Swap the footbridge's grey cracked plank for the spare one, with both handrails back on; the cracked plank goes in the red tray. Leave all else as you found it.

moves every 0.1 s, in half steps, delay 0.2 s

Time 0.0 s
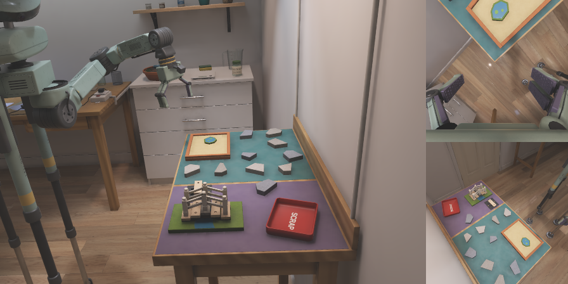C523 R456594571515599495430507429120e374558623

hold
B501497500
B505490500
B510480500
B515472500
B517468500
B516468500
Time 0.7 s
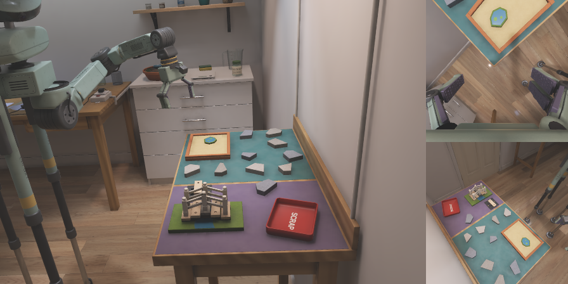C523 R461594564516599495430507428120e379558616

B513472500
B510480500
B505490500
hold
hold
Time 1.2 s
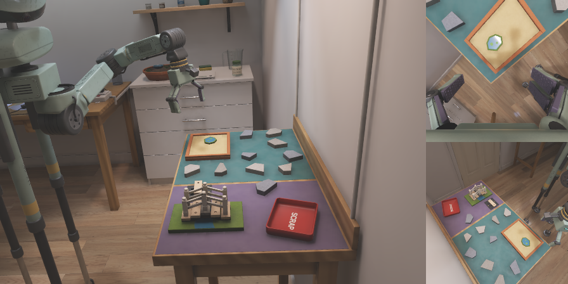C523 R470594552515599495430507429120e388558604

hold
hold
hold
hold
R502500480500500500460
R503500456499500498460
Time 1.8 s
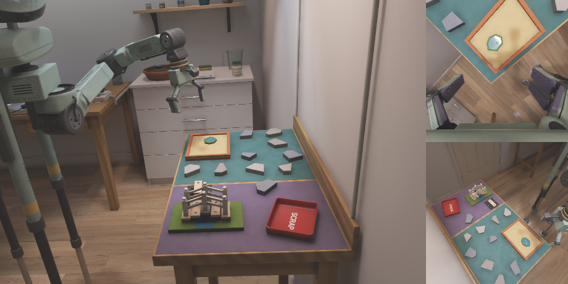C523 R469594553515599495430507428120e387558605

R505500431497494495460
R508498413493488488460
R508498402492486484460
R508498394491486482460e548508483
R510496393490486483460e557514479
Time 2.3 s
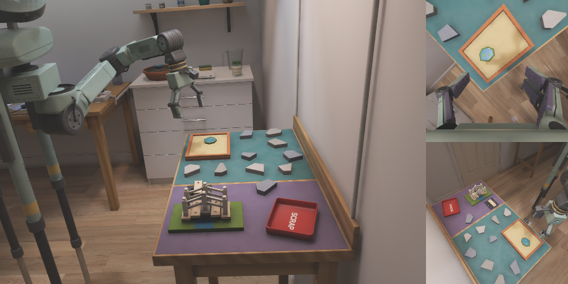C523 R470593537522597493435509424095e394554601

R510498398490486483460e552498470
R508496394491486482460e564502463
R508496394491488485464e567500457
R508498394491488485500e571502447
R509498396491486485500e571504440
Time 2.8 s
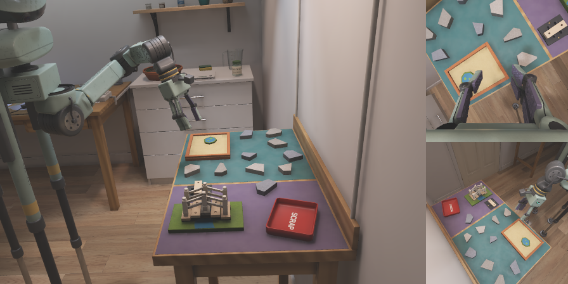C523 R473592508538592490448512416049e411555592

R509498396491486485500e576510433
R510498398492488484500e574508425
R508498397492488484500e565500418
R508498394491488485500e564508409
R508496394491486485500e558504404
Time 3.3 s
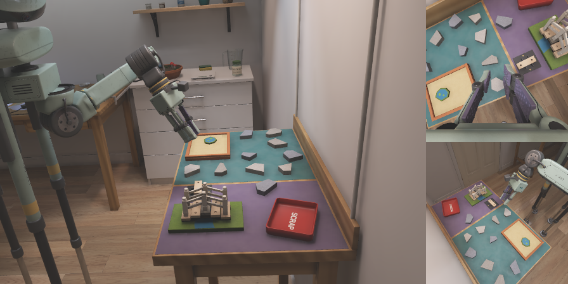C523 R475592480552585489460512409027e431556572

R509500399491486485500
R508498397491486482500e534484398
R508498397491486482500e538510390
R509500396490484480500e534516386
R510504398489482478500e519504385
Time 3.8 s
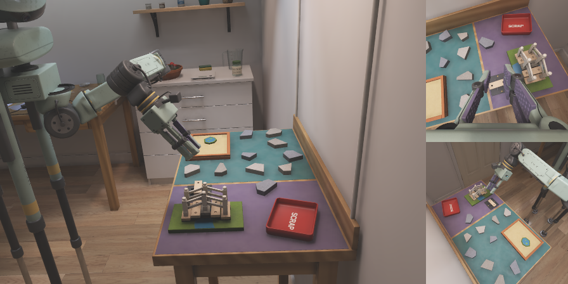C523 R478591451566575490475509404027e443556544

R509506403487480475500
R507506419487480475500
R505510443489484478500
R504512465491488485500
R505508485495494491500
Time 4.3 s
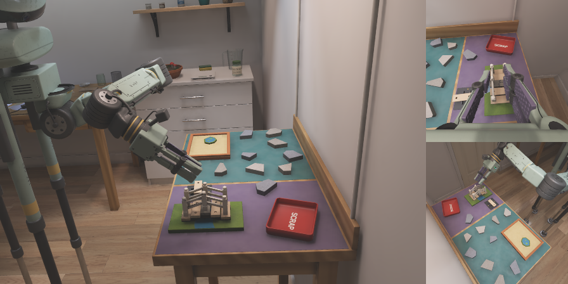C523 R480593426580559496493502400027e446556516

R502502496
hold
hold
hold
hold
R509520499
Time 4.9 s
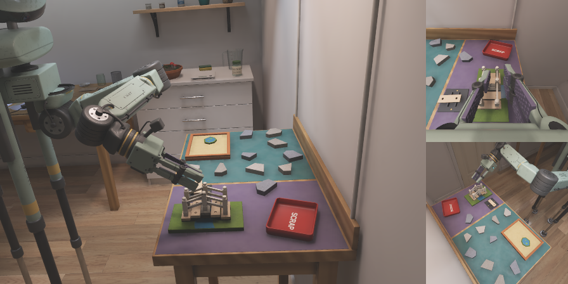C523 R480594423584555497497499400027e446557513

R517540497500498500495
R518552499
R513554499
R510548501
R507538500
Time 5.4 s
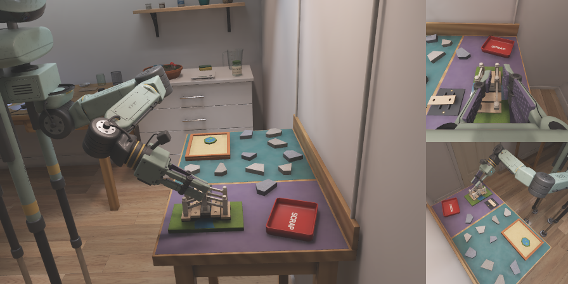C523 R484604422584555498498499400022e447562512

R504520500
hold
hold
R498500501501500502478
hold
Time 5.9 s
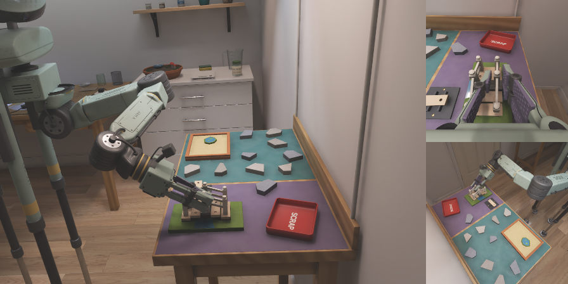C523 R485609422584555498498499400022e448565512

R500500500500500500500
hold
hold
hold
hold
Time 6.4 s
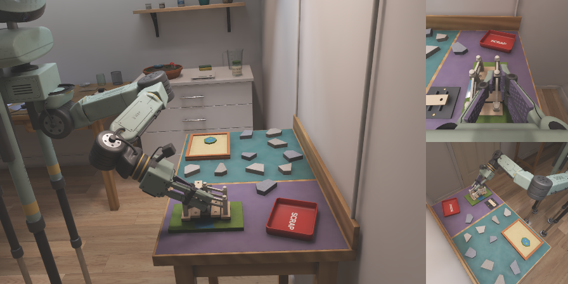C523 R485610422583555498498500400011e448565512

hold
R500484500
R497468495
R486474473
R473492451
R463514431
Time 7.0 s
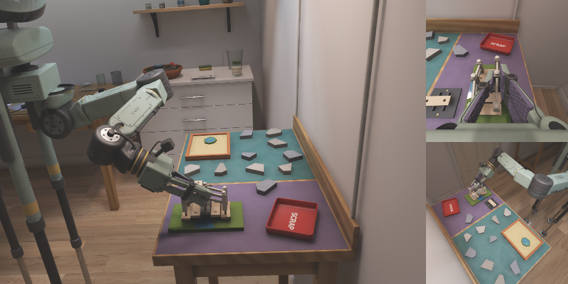C523 R483605420583555498498500400011e447563510

R459530424
R465544439
R479544461
R491536485
R497524495
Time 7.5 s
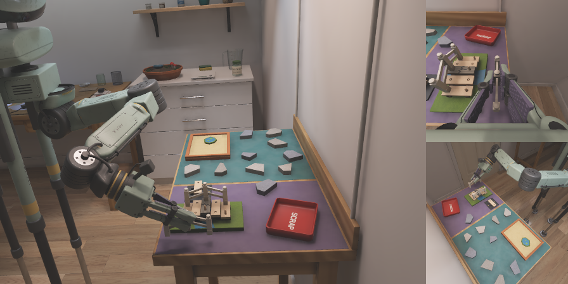C523 R475613404583555499499500400010e444569492

R500512500
hold
hold
hold
R500500500500500500514
hold
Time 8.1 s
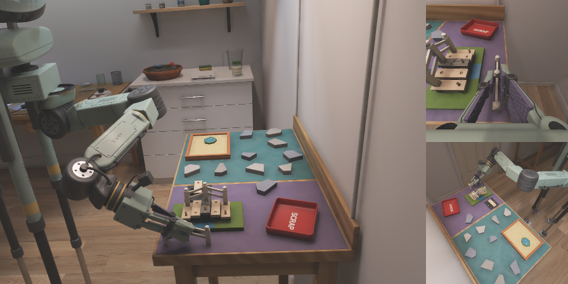C523 R474616403583555498498500400010e444570492

hold
hold
hold
hold
R496488500
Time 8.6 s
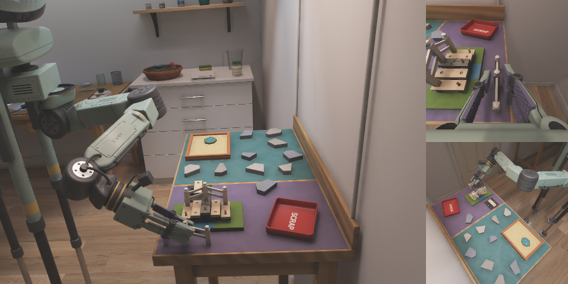C523 R474616403583555498498500400025e444570492

R489468502
R485446507
R486434516
R497438537
R516452568
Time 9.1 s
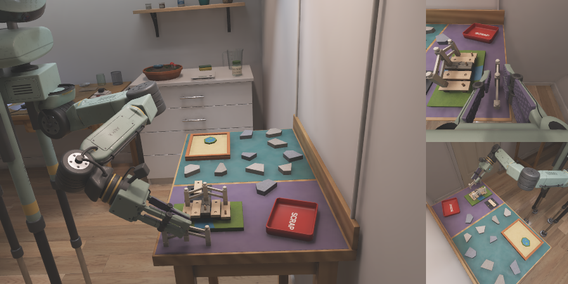C523 R472608405583555498498499400025e443565493

R531468589
R537478595
R534484587501500502500
R527488568
R518494545
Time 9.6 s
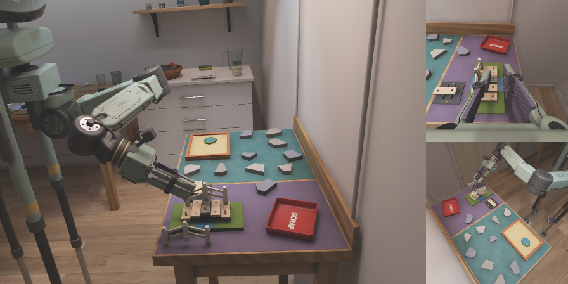C523 R477598425583555498498499400025e447559516

R510498520
R502500503
hold
hold
R509516499
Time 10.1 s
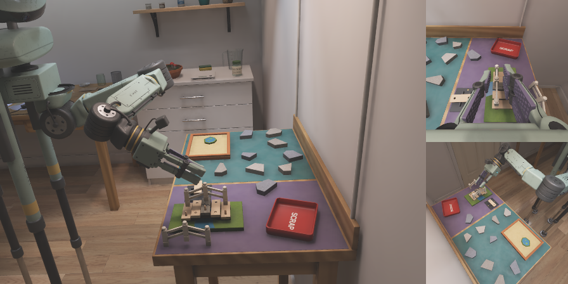C523 R481596433583556498498500400025e447558523

R516534500500498500497
R518548499
R513550499
R510542501
R505530501
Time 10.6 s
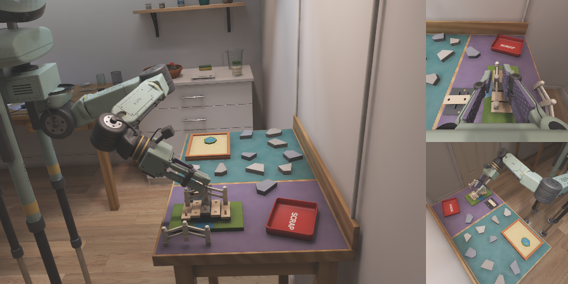C523 R484605433583556499499500400022e448563522

R503516501
R500506500
hold
R500500500500500500479
hold
hold
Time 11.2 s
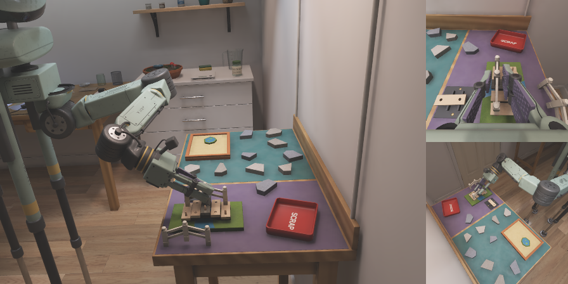C523 R485610433583556499499500400022e449565522

hold
hold
hold
hold
hold
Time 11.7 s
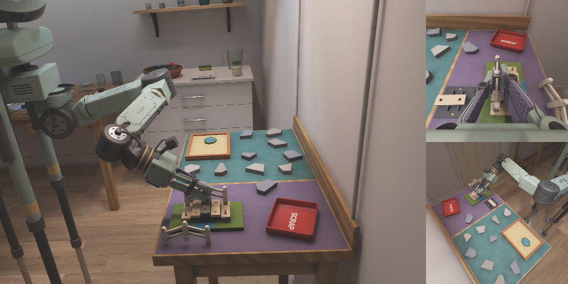C523 R485610433583556499499500400011e449565522

R500484500
R504468502500502500500
R518468515500508500500
R538480531500514500500
R557500547498518501500
R568516557498520501500
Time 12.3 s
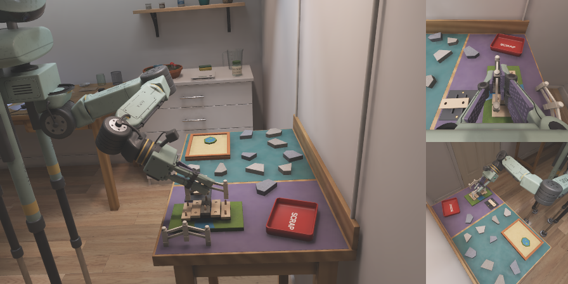C523 R487604435583556496495500400011e448563529

R570528561500520500500e487518597
R567534555500520500500
R546538537500518500500
R526540524500512500500
R511532510500506500500
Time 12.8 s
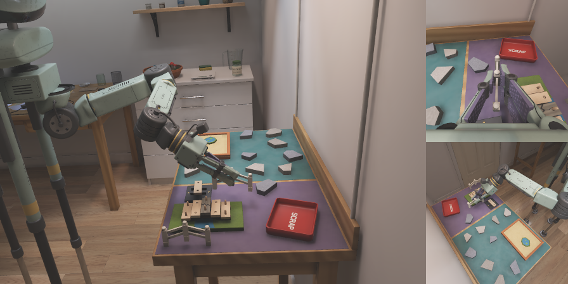C523 R505610449581556481477500403011e445568552

R502522503
R500510500
hold
hold
R500500500500500500514
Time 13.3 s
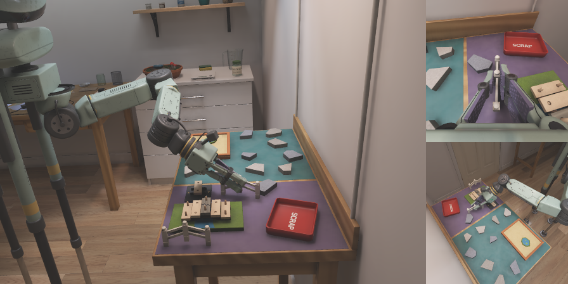C523 R507616451580556477473500404011e445572554

hold
hold
hold
R498496501
R492478502
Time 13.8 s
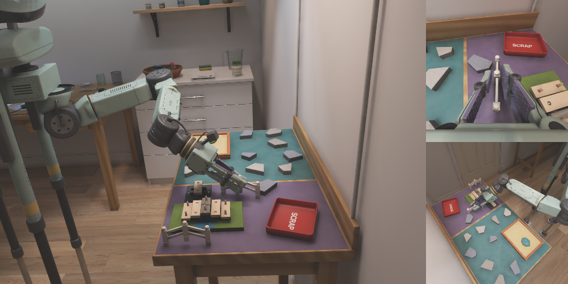C523 R507616451580556477473500404025e445572554

R485454502500500500540
R474438495500496500540e493460493
R462440481500490504540e498454471
R449458451501486506540e510460428
R442480428502480508540
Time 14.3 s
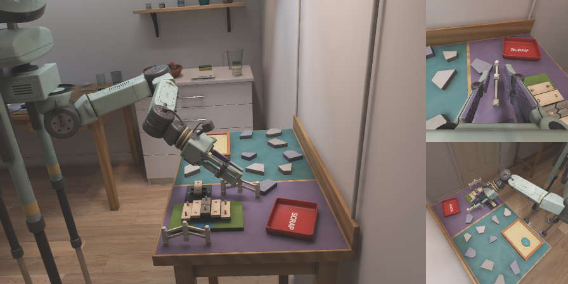C523 R503606451580556479475499403036e444564552

R438496414502478508500
R441508419502480508500
R453518435502482508500
R471524459501484506500
R486516481
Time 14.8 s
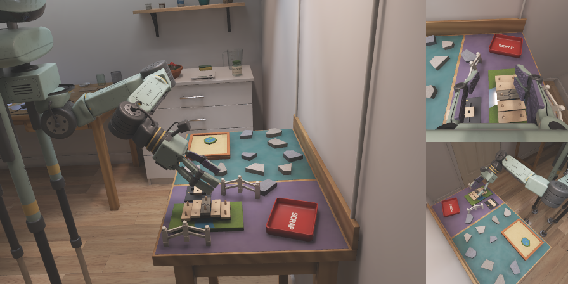C523 R487603431578562494492500400079e448561523

R496506493
R500500500500500500500
hold
R502502499500500500496
R507520500
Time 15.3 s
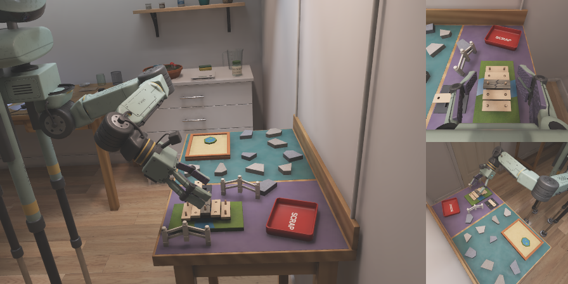C523 R484606427577564498498500400080e448562518

R513538502
R510542501
R504536500
R502520499
R500506500
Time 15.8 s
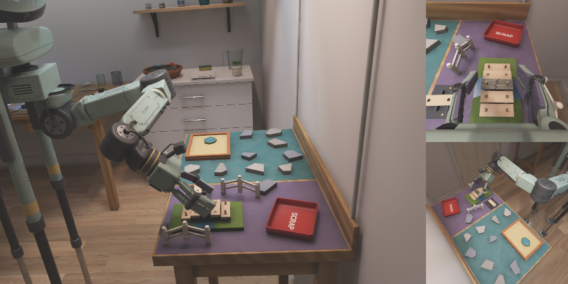C523 R486614427577564499498500400076e449566518

hold
R500500500500500500479
hold
hold
hold
hold
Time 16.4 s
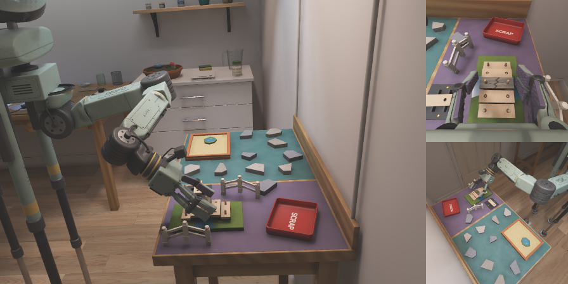C523 R487615427577564498498500400069e449566518

hold
hold
hold
R500484500
R502468499
